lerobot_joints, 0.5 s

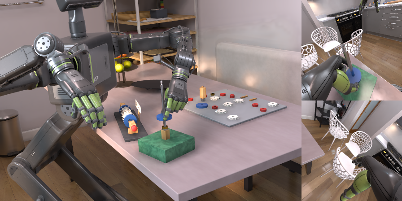R joints 94 112 -65 130 -96 84 -141, 299 -463 267, 0 0 -100, 94 -35 0, 96, tips 15 -12 123, 21 106 124, 4 106 125, -13 107 122, -28 104 102. L joints 93 24 -100 100 112 -41 9, 384 -81 143, -40 -18 -90, -43 90 0, 33, tips 15 -15 124, 15 -80 126, 6 -45 63, -10 -42 56, -22 -41 51. Torso joints 338. Base. Camera 816 -1284 604, -35 89 -30, 93 35 -8
{"right_j1.pos": 94.2, "right_j2.pos": 111.6, "right_j3.pos": -65.4, "right_j4.pos": 130.1, "right_j5.pos": -95.8, "right_j6.pos": 84.0, "right_j7.pos": -141.4, "right_grip.pos": 100, "right_thumb_x.pos": 15.0, "right_thumb_y.pos": -12.0, "right_thumb_z.pos": 123.1, "right_index_x.pos": 21.1, "right_index_y.pos": 105.6, "right_index_z.pos": 124.2, "right_middle_x.pos": 4.0, "right_middle_y.pos": 106.3, "right_middle_z.pos": 125.3, "right_ring_x.pos": -12.5, "right_ring_y.pos": 106.7, "right_ring_z.pos": 121.6, "right_little_x.pos": -28.1, "right_little_y.pos": 104.4, "right_little_z.pos": 102.2, "left_j1.pos": 93.0, "left_j2.pos": 24.5, "left_j3.pos": -99.7, "left_j4.pos": 100.4, "left_j5.pos": 111.8, "left_j6.pos": -40.6, "left_j7.pos": 8.9, "left_grip.pos": 34, "left_thumb_x.pos": 15.2, "left_thumb_y.pos": -15.2, "left_thumb_z.pos": 124.2, "left_index_x.pos": 15.3, "left_index_y.pos": -80.0, "left_index_z.pos": 125.5, "left_middle_x.pos": 6.4, "left_middle_y.pos": -45.4, "left_middle_z.pos": 62.6, "left_ring_x.pos": -10.5, "left_ring_y.pos": -42.3, "left_ring_z.pos": 56.2, "left_little_x.pos": -22.0, "left_little_y.pos": -41.3, "left_little_z.pos": 51.0, "t1.pos": 337.8, "forward.pos": 0.0, "left.pos": 0.0, "turn_left.pos": 0.0}

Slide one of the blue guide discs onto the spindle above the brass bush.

{"right_j1.pos": 94.1, "right_j2.pos": 111.7, "right_j3.pos": -65.6, "right_j4.pos": 130.2, "right_j5.pos": -95.8, "right_j6.pos": 83.8, "right_j7.pos": -141.4, "right_grip.pos": 100, "right_thumb_x.pos": 14.9, "right_thumb_y.pos": -12.0, "right_thumb_z.pos": 123.1, "right_index_x.pos": 21.1, "right_index_y.pos": 105.6, "right_index_z.pos": 124.2, "right_middle_x.pos": 3.9, "right_middle_y.pos": 106.3, "right_middle_z.pos": 125.3, "right_ring_x.pos": -12.6, "right_ring_y.pos": 106.7, "right_ring_z.pos": 121.6, "right_little_x.pos": -28.2, "right_little_y.pos": 104.3, "right_little_z.pos": 102.2, "left_j1.pos": 90.0, "left_j2.pos": 24.0, "left_j3.pos": -101.4, "left_j4.pos": 99.9, "left_j5.pos": 108.6, "left_j6.pos": -38.4, "left_j7.pos": 8.5, "left_grip.pos": 18, "left_thumb_x.pos": 15.7, "left_thumb_y.pos": -19.7, "left_thumb_z.pos": 123.7, "left_index_x.pos": 15.3, "left_index_y.pos": -75.0, "left_index_z.pos": 125.0, "left_middle_x.pos": 6.4, "left_middle_y.pos": -45.5, "left_middle_z.pos": 62.6, "left_ring_x.pos": -10.7, "left_ring_y.pos": -42.5, "left_ring_z.pos": 56.1, "left_little_x.pos": -21.3, "left_little_y.pos": -40.5, "left_little_z.pos": 51.6, "t1.pos": 338.1, "forward.pos": 0.0, "left.pos": 0.0, "turn_left.pos": 0.0}
